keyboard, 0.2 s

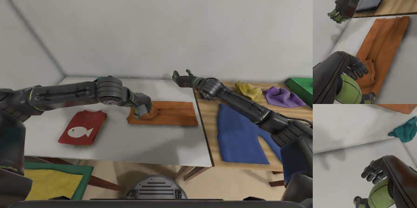R 154 357 555, 0 -7 100, -85 53 4, 42, tips 15 18 124, 21 75 125, 4 76 125, -12 76 122, -28 77 109. L -58 403 294, -2 100 -4, -61 -4 -79, 42, tips 15 -18 124, 21 -75 125, 4 -75 125, -12 -75 122, -28 -78 109. Base. Camera 1297, 0 75 66, 100 0 0

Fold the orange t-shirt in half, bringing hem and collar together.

R> a17 f39 s10 k17 e4 j10 x1
